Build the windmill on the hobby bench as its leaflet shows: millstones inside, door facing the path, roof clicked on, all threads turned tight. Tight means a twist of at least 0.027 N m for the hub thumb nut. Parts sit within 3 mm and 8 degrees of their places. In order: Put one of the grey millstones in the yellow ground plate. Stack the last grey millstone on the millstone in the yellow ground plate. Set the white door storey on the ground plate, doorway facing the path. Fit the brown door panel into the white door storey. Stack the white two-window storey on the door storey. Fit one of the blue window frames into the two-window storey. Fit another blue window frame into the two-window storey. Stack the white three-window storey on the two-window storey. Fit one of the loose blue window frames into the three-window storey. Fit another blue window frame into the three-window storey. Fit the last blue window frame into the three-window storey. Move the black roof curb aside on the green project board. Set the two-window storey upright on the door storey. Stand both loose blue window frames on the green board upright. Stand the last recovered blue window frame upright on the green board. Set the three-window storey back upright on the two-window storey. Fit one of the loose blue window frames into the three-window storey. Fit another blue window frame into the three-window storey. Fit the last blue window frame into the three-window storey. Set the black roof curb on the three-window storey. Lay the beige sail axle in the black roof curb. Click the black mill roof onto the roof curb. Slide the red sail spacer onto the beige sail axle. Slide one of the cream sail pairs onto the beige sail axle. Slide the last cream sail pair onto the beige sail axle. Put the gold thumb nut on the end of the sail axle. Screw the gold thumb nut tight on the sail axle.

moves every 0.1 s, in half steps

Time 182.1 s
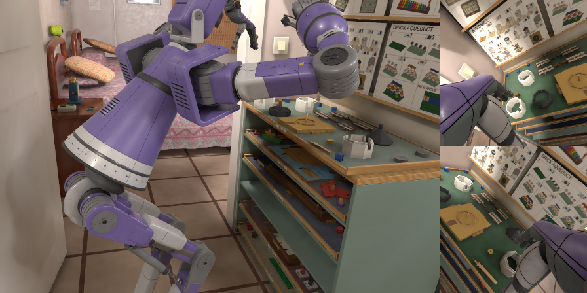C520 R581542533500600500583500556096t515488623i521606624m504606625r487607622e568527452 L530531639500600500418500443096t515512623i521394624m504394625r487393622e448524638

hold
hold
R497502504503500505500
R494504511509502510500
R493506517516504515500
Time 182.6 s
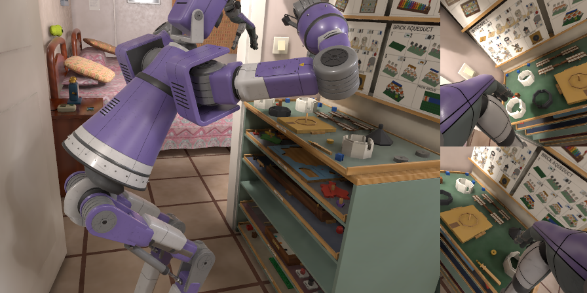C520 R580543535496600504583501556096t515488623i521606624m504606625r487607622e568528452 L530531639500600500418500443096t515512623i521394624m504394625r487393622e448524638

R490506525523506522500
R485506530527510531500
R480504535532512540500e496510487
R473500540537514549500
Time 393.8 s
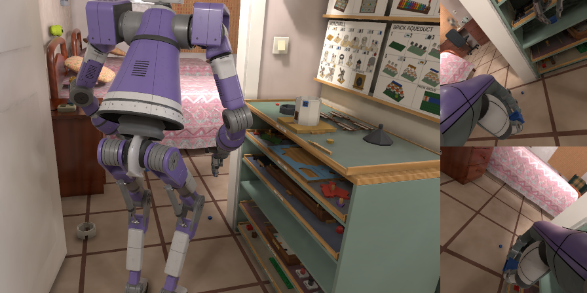C520 R508683648500600500485500599017t515531624i523562626m506563625r490543556e522590569 L422686662500600500421500439010t515465624i524440625m506440625r490457556e363583615

B486501422
B486502420
Rt500512497i500493498m500495498 B485502418
B486502420
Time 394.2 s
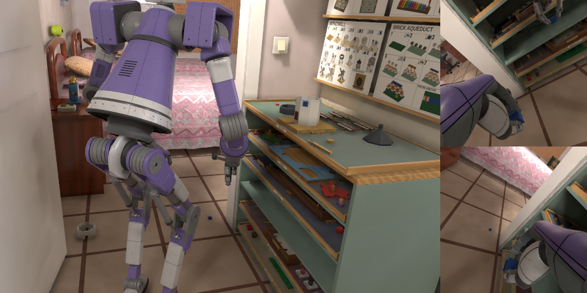C520 R522683625500600500508500600017t515531624i523562626m507563625r490543556e518590545 L442686659500600500409500459010t515465624i524440625m506440625r490457556e374583627

B487501423
B487501427
B488501434
B489501440
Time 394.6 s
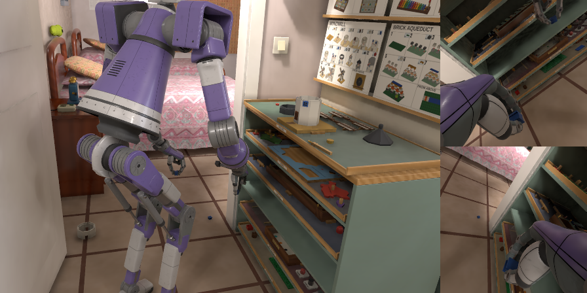C520 R530683603500600500529500596017t515531624i524562626m507563625r490543556e509590525 L459686653500600500402500478010t515465624i524440625m506440625r490457556e386583635

B491501450
B493501461
B495501471
B497500483
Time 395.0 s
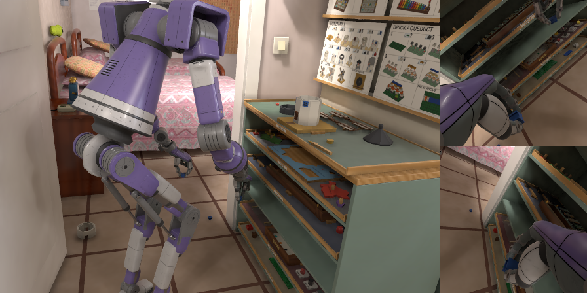C520 R532683591500600500539500592017t515531624i524562626m507563625r490543556e502590515 L466686648500600500401500489010t515465624i524440625m506440625r490457556e393583639

B499500491
B502500489
B505499476
B507499460
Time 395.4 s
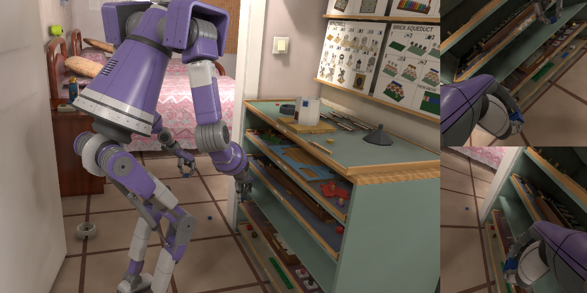C520 R535683587500600500543500590017t515531624i524562626m507563625r490543556e500590513 L472686648501600500400501494010t515465624i524440625m506440625r490457556e397583642

B509499446
B511499436
B512498428
Rt502512497 B513498425
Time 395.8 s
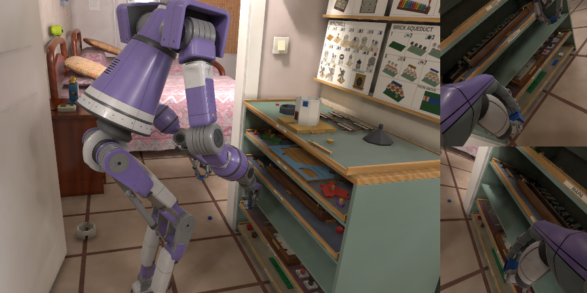C520 R542683572500600499559500581017t515531624i524562626m507563625r490543556e495590505 L492686643500600500401500513010t515465624i524440625m506440625r490457556e415583650

B513498423
B513499426
B512499432
B510499441
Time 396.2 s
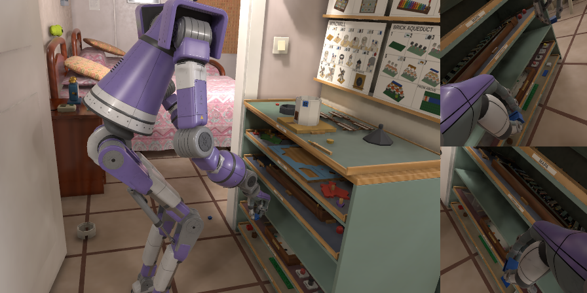C520 R547683553500600500575500566017t515531625i524562626m507563625r490543556e487590498 L512686633500600500406500533010t515465624i524440625m506440625r490457556e440583656

B507499455
B505499469
B503499484
hold
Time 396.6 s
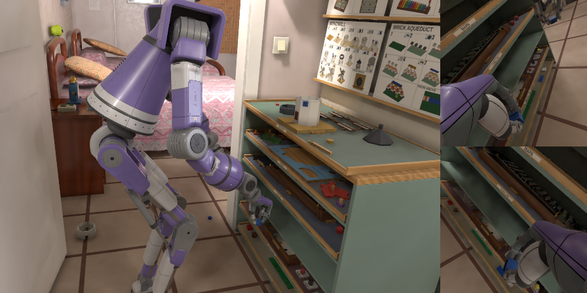C520 R548683545500600500580500560017t515531625i524562626m507563625r490543556e482590494 L519686628500600500409500541010t515465624i524440625m506440625r490457556e452583657

hold
hold
hold
hold
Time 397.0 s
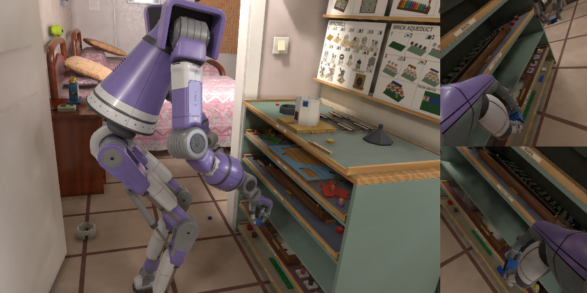C520 R548683545500600499580500560017t515531625i524562626m507563625r490543556e482590494 L519686628500600500408500540010t515465624i524440625m506440625r490457556e452583657

R500468500 L500468500
R500436500 L500434500
R503408496500498500500 L499406504500496500500
R506400491500496500500 L500396510498492500500
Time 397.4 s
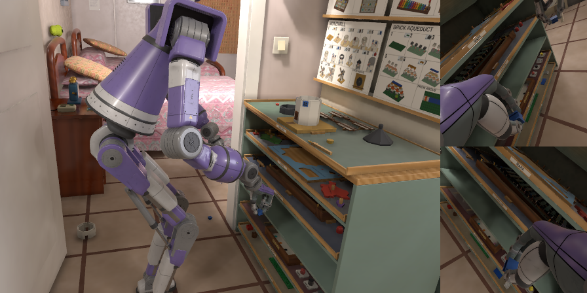C520 R548669545500600499579500561017t515531625i524562626m507563625r490543556e479587489 L519672628500600500408500539010t515465624i524440625m506440625r490457556e444580660

R510390487502494500500 L503386517498488500500t502490497i499506498m499505498
R512390486502494500500 L505386521498484502500
R517386485502494498500 L508384526498482502500
R519390485504494501500 L510386528498484502500
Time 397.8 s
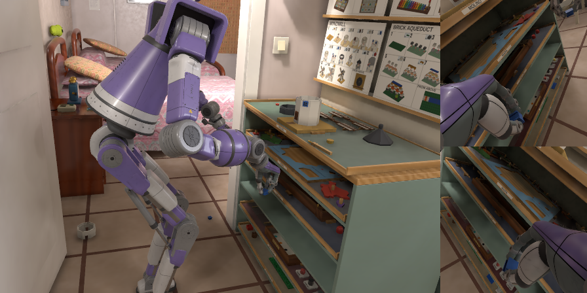C520 R551646542501600501577498564017t515531625i524562626m507563625r490543556e479580477 L520648633500600499404501528010t516466624i524440625m506440625r490457556e435572667

R523388484504494501500 L514386529498484502500
R527388484502494500500 L515386531498482502500
R529390486502494500500 L519388534498480502500
R533392487502492498500 L520390536500480502500
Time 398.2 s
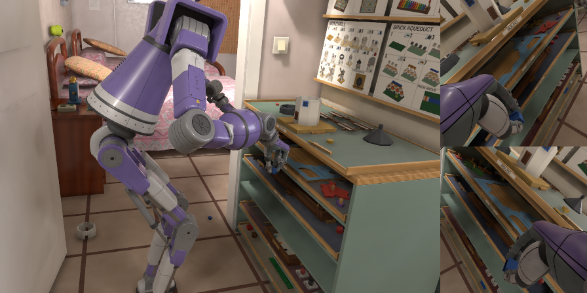C520 R556623539501600503574497568017t515531625i524562626m507563625r490543556e487571467 L524624640500600497401500515010t516466624i524440625m506440625r490457556e433563675

R541390486504492499500 L526390539500480502500
R547394487504492501500 L532394540498478502500
R553398488502490500500 L538398543498476502500
R560402490502488500500 L543400546500476502500
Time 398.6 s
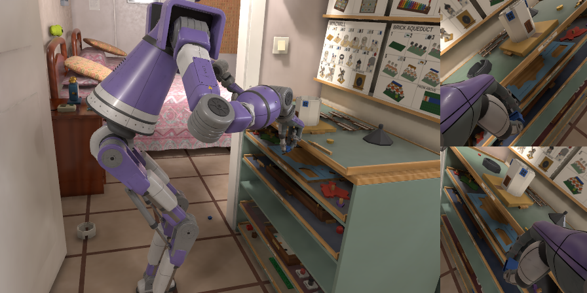C520 R566601536502600504569496572017t515531625i524562626m507563625r490543556e499560461 L531602648499600496400499499010t516466624i524440625m506440625r490457556e437556681

R570410491502488502500 L549404549500474502500t500490497
R580418493502490502500e572482520 L556412552500472500500
R590428495500488502500e575492535 L566420555500470500500
R596436496500486502500e581496548 L573428559502468500500
